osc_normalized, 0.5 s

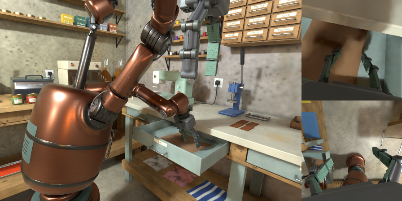R 104 -711 1183, 0 0 -100, -97 -26 0, 138. L 556 -422 802, 46 -4 -89, -10 -99 0, 77. Camera -198 -889 1200, 67 72 -20, 74 -68 4

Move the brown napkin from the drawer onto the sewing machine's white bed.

[0.000, 0.000, 0.000, 0.000, 0.000, 0.000, -1.00, 0.011, -0.001, -0.066, 0.000, 0.000, 0.000, -0.07]
